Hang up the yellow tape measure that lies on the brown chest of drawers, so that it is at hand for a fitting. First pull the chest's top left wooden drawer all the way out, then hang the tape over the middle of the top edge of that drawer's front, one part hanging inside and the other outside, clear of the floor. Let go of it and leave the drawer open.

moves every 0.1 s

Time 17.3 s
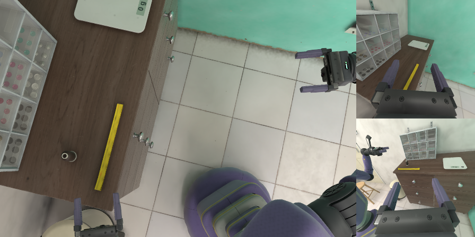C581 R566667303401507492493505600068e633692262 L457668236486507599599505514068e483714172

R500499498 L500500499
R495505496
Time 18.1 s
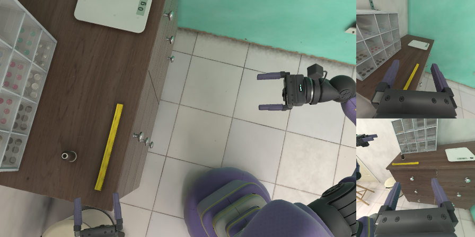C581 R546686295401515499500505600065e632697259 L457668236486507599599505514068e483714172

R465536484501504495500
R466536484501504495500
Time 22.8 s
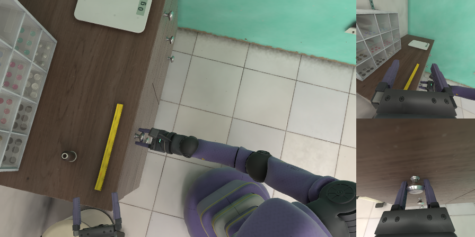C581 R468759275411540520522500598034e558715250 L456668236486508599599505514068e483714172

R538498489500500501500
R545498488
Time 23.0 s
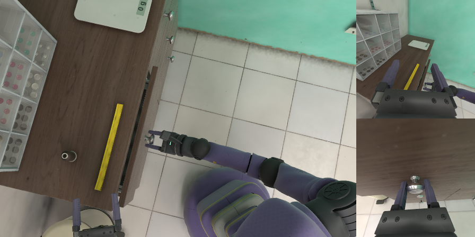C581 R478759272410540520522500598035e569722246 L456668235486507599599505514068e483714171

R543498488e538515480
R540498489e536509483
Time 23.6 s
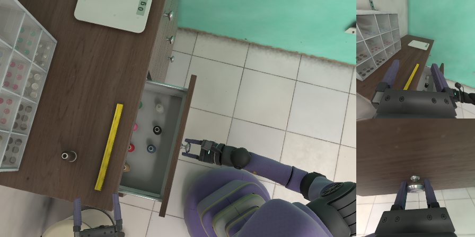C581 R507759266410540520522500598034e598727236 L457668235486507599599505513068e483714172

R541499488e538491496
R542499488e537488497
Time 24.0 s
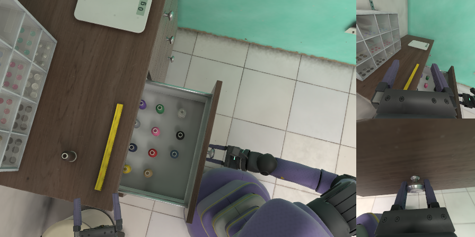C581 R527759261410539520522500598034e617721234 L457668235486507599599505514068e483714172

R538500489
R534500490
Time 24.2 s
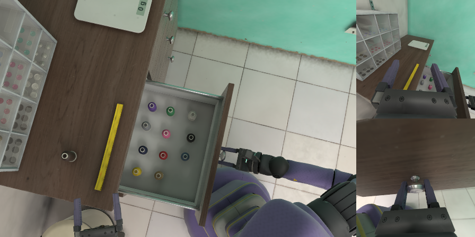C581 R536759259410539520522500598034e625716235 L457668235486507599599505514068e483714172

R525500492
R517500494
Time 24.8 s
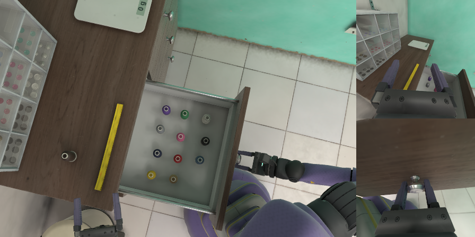C581 R547759257410539520522500598034e634708238 L457668235486507599599505514068e483714172

R507500496
hold
hold
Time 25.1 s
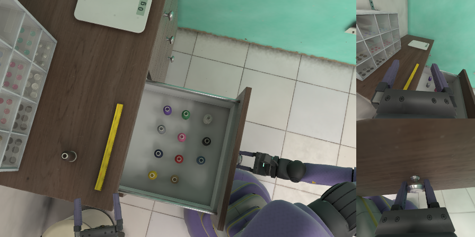C581 R547759257410538520522500598034e634707238 L457668235486507599599505514068e483714172

R506500496
R508500496
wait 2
R505499497500500499534 L500506503497501500500
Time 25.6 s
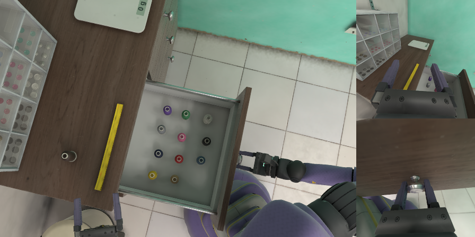C581 R547759257410538520522500598034e634707238 L457668235486507599599505514068e483714172

R502498498 L500513507493503500493
R503498498 L500520511490505500500
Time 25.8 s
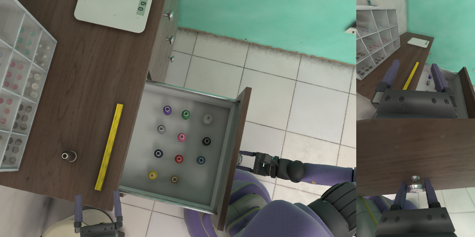C581 R547758256410539520522500598044e634707238 L457671237488512599599505511065e482713171

R506499498 L500526514487506500492
R513500498500501500500 L501529515485506500500
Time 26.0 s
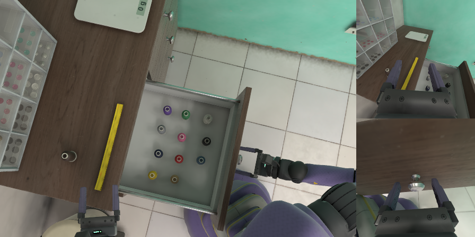C581 R549758256410539520522500598068e635706238 L456677241493522597600506506057e481712171

R521499501500503500500 L501529515485507500495
R524497518500508500500 L500529515485507500500
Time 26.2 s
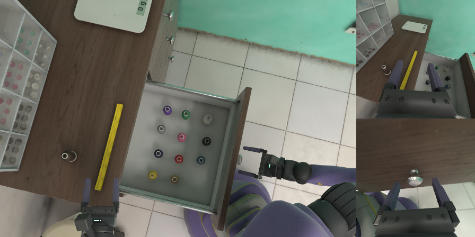C581 R553758256411539522524500597068e637703238 L456683244498533594600506500052e479710170

R523496535500513500500 L500529515484507500495
R520496543500516500500 L500529515484507500500
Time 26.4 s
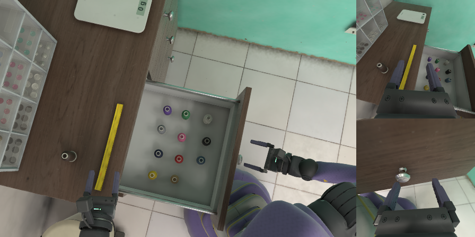C581 R558757264413539530533500594068e639700239 L456690248503544590600505494047e477707171

R517496543500516500500 L499529515485506500494
R513496534500513500500 L498530515485506500500e490492517
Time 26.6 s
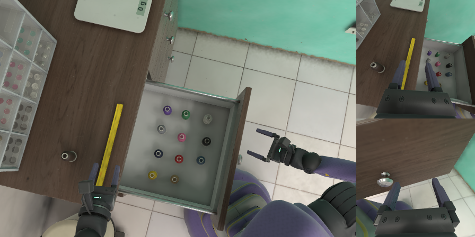C581 R562756274417539540544500590068e639700239 L456697252508554584599504488041e474705173

R509497522500509500500 L497531516485506500500
R505499511501505500500 L494531518487506500500
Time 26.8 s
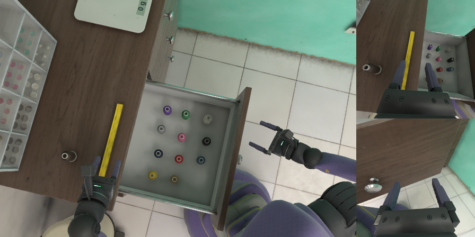C581 R564756279420540546550500587068e639700237 L455704256512564576599502483041e472703178

L491529518490505500500
L490521514495502501500
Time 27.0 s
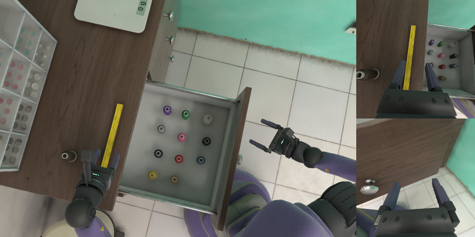C581 R564756280421539547551500586068e639701237 L453711260516570570598500479041e471702183

L491513510498500501500
L495506505
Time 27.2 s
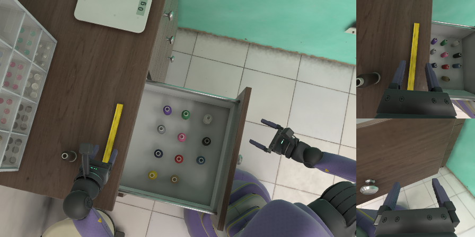C581 R564756280421539547551500586068e639701237 L450714262516571569598500478041e471702186

L499501501
R501499500
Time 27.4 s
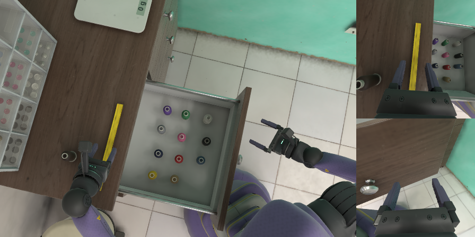C581 R564756280421539547551500586068e639701237 L450715263515571569598500478041e471702186

hold
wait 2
R500500499 L501499498
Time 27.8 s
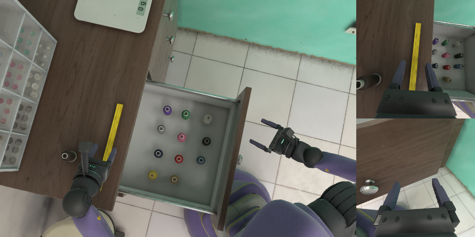C581 R564756280421539547551500586068e639701237 L450715263515571569598500478041e471702186

R499500499 L501498498
hold
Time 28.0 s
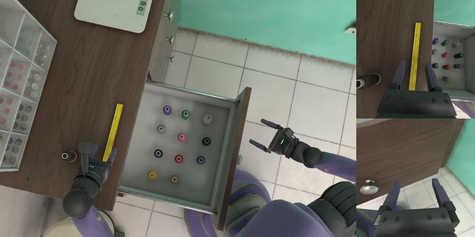C581 R564756280421539547551500586068e639701237 L450715262515571569598500479041e471702186

hold
hold
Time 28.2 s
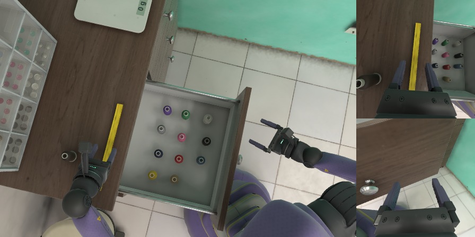C581 R564756280421539547551500586068e639701237 L450715262515571569598500479041e471702186

L502508503500500500495
L502517507
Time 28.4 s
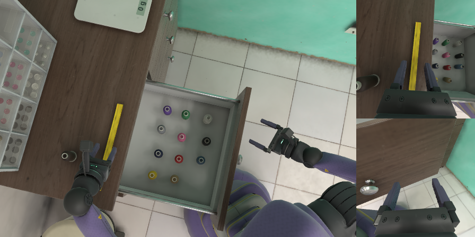C581 R564756280421539547551500586068e639701237 L450717264515571569598500478036e471703186

L501518507501500500497
L501516505
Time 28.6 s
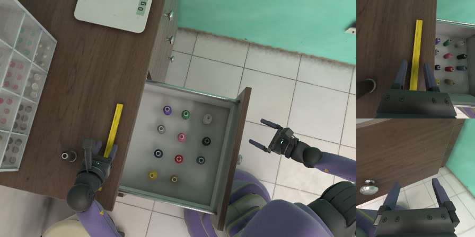C581 R564756280421539547551500586068e639701237 L450722265516570569598500478034e472704187

L501514502
L501511501
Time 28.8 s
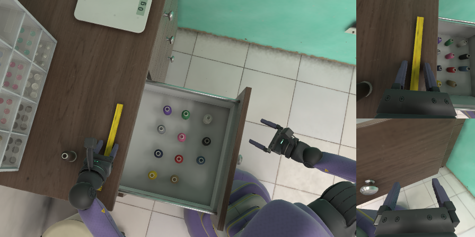C581 R564756280421539547551500586068e639701237 L450725266516570569598500478034e473705188

L501506500
hold
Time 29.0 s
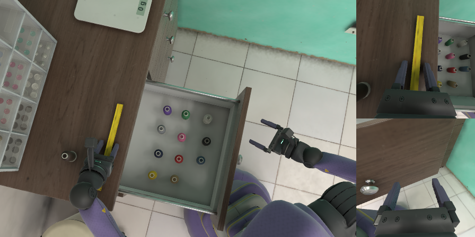C581 R564756280421539547551500586068e639701237 L450725266515570570598500478034e473705188

hold
L501502499499500500494
hold
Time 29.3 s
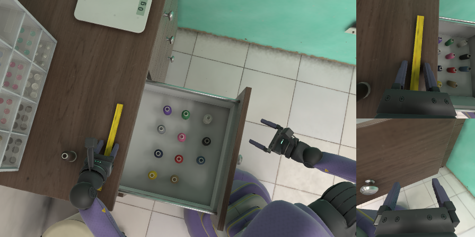C581 R564756280421539547551500586068e639701237 L450725266515570569598500478034e473705188

hold
L501502500500500500494
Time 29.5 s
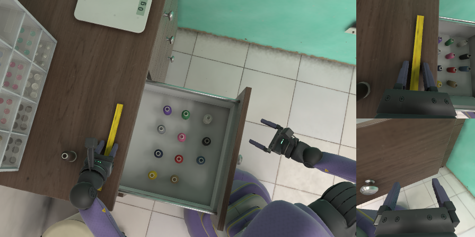C581 R564756280421539547551500586068e639701237 L450725266515570569598500478029e473705188

hold
L500502500499500500494
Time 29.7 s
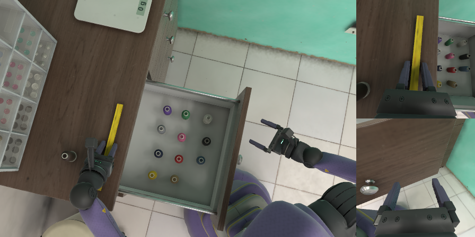C581 R564756280421539547551500586068e639701237 L450725266516570570598500478023e473705188

hold
L501502500500500501494
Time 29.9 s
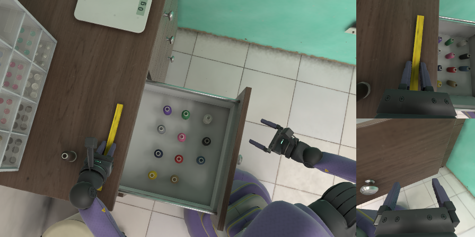C581 R564756280421539547551500586068e639701237 L450725266516571569598500478017e473705188

hold
L501502500500500500495
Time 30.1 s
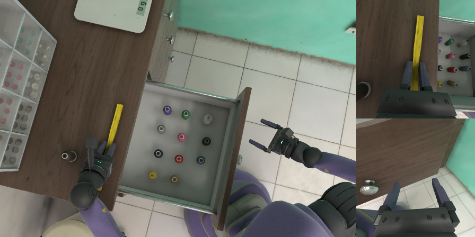C581 R564756280421539547551500586068e639701237 L450725266515570569598500478014e473705188

hold
L501502500499500500495
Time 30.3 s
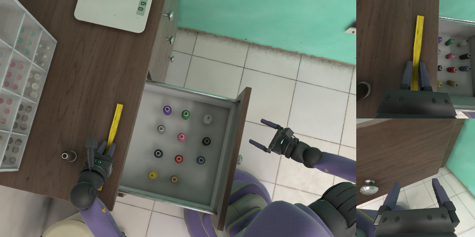C581 R564756280421539547551500586068e639701237 L450725266515570569598500478014e473705188

hold
L501502500500500500500
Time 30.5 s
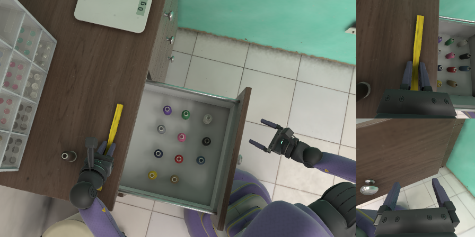C581 R564756280421539547551500586068e639701237 L450725266516571569598500478014e473705188

hold
hold
L502490500
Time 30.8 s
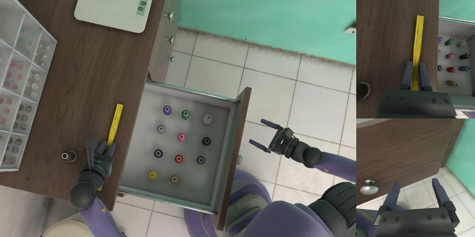C581 R564756280421539547551500586068e639701237 L450725266516570569598500478014e473705188

L505478499
L511467498500502500500e496493504
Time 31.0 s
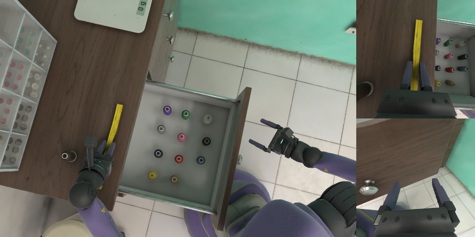C581 R564756280421539547551500586068e639701237 L451721266515571569598500478014e472704188

R501499499 L519461498500505500500
L530462497500509500500
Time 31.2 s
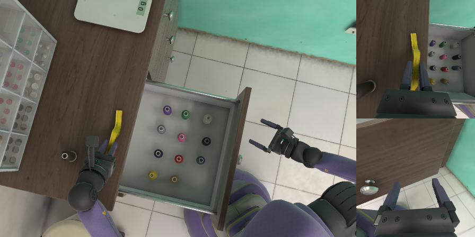C581 R564756280421539547551500586068e639701237 L455712266517571568597500475014e471702189

L538466496500513500500
L541473496500516499500
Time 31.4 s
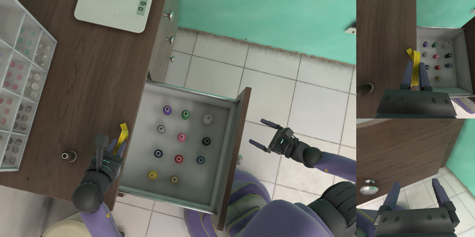C581 R564756280421539547551500586068e639701237 L463705265523571566594501466014e470700190

L542480496500518499500
L540488495500519499500
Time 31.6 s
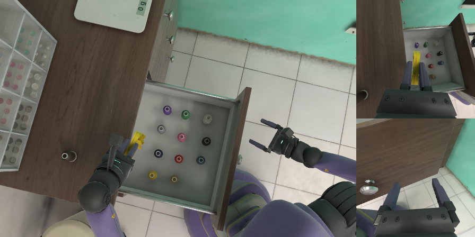C581 R564756280421539547551500586068e639701237 L472700265532571563589500454014e470700192

L538495495500519499500
L537498496501519500500
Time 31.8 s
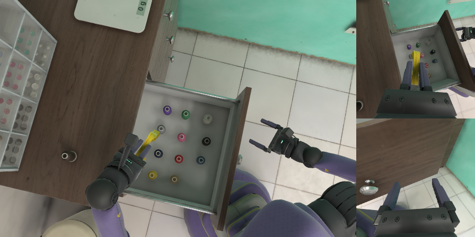C581 R564756280421539547551500586068e639701237 L481699264541571557582500442014e470700193

L536500495501519500500e506506514
L535501495500519499500
